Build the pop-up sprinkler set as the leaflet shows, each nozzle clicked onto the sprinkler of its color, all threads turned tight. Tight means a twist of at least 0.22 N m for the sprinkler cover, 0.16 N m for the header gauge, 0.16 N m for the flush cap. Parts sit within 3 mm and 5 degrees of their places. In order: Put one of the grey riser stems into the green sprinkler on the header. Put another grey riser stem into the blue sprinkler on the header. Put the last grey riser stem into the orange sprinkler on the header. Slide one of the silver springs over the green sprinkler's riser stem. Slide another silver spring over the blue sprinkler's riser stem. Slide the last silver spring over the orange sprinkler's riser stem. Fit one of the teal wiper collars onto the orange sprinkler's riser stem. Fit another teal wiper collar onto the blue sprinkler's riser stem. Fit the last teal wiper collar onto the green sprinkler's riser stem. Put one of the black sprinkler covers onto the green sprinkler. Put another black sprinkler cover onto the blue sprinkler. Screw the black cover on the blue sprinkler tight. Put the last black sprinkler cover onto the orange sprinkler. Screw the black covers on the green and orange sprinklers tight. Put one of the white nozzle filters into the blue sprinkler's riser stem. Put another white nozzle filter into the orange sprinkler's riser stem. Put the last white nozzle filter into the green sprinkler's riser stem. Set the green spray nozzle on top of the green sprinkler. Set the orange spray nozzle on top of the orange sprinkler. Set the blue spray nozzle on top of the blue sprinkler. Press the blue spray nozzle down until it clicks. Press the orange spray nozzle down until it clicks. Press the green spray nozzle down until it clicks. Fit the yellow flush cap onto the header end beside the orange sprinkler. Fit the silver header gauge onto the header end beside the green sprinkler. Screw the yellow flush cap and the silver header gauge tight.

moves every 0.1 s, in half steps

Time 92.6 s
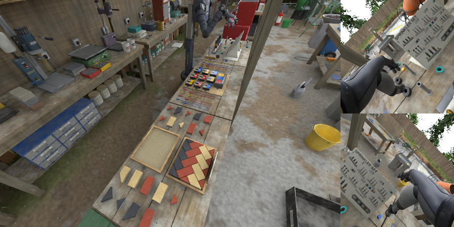C547 R681637754519598497597480485096t515488623i521606624m504606625r487607622l472604602e607662755 L722686871512598486438518576043t515483624i524426626m507425625r490460566l479461560e652683943

R460452418504500521500e442398410 L483556484517524512500t501486498i499507499m499508498r500500498l500499499
R451452428504500521500e433396426 L485556484517524512500t500498500i500501500m500501500r500500499
R436454443503500519500e418402443 L488548488514520508500t500488498i499506499m500506499
R421456456502500514500e402410460 L490536489510516507500t499504501i500497500m500497501r500500501
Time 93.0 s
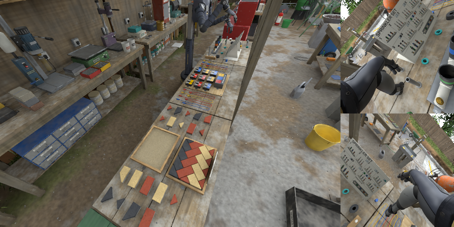C547 R669627738503600499599497484096t515488623i521606624m504606625r487607622l472604602e592639738 L718698868502600497451503587031t516476624i523429625m506429625r490460565l478461559e656682943

R412456467e385416477 L492518494507508503500l501500501
R407458473e384428494 L496504498
R408458476500500500500e419460505 Lt500503500
R413458478e452488509
